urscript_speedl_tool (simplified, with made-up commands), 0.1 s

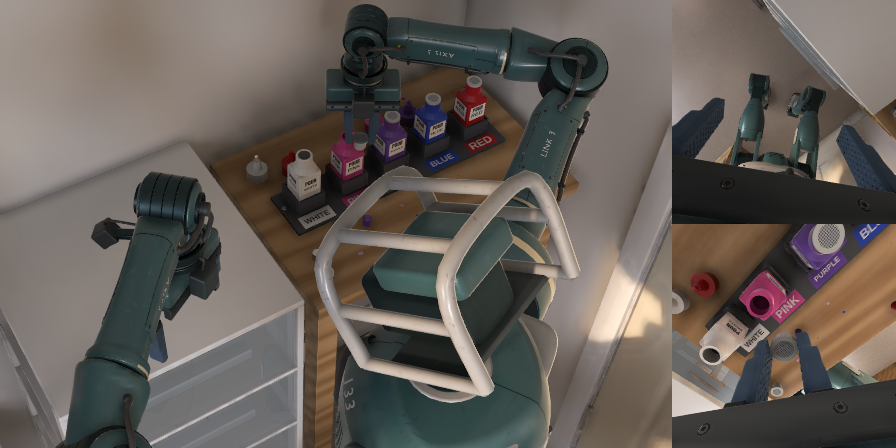R 75 1183 1177, 1 100 0, 100 -1 2, 25. L -152 1062 741, 0 100 0, 45 0 89, 110. Base. Camera 1336, 2 77 64, 100 -3 0

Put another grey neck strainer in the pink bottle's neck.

right: speedl(in_tool([0.089, -0.043, 0.009, 0.00, 0.00, 0.00]), a=5)
right: rq_move(207)
left: speedl(in_tool([0.000, 0.000, 0.000, 0.00, 0.00, 0.00]), a=5)
left: rq_move(0)
set_base([0.000, 0.000, 0.00])
